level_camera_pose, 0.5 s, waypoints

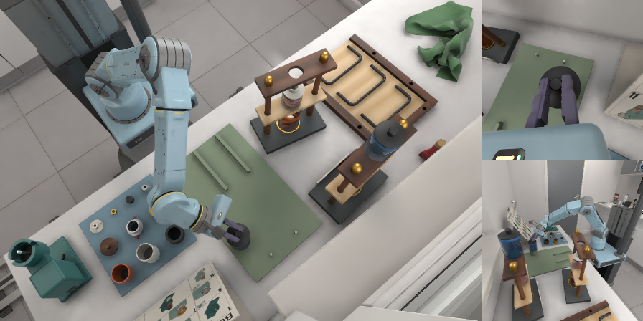R -63 903 135, 77 55 -32, -39 -1 -92, 16. Base. Camera 1055, -5 93 35, 100 5 0
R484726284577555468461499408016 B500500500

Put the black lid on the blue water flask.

R484726283577555467461499408028
